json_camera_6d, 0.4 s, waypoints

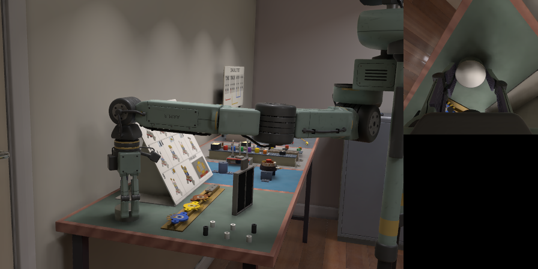R -192 184 1096, -2 99 16, -35 -16 93, 61. Base. Camera 1141, 2 -99 -16
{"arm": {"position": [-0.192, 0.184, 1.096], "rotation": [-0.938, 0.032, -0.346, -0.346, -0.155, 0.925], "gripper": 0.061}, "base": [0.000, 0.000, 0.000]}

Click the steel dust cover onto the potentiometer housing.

{"arm": {"position": [-0.161, 0.076, 1.092], "rotation": [-0.938, 0.031, -0.345, -0.346, -0.157, 0.925], "gripper": 0.052}, "base": [0.000, 0.000, 0.000]}
